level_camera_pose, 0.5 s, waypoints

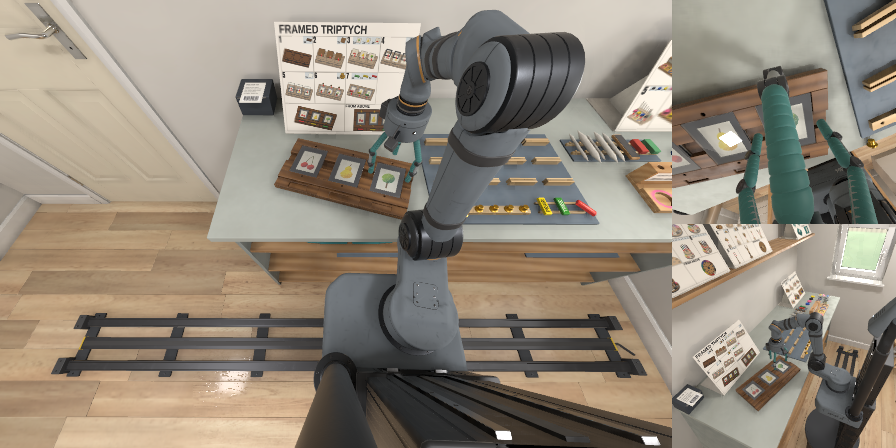R 168 525 471, 0 100 0, 98 0 21, 113. Base. Camera 564, 0 89 47, 100 0 0
R542631368500600500598500521113 B500500500

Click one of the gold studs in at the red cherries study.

R555622358500600500594500533073
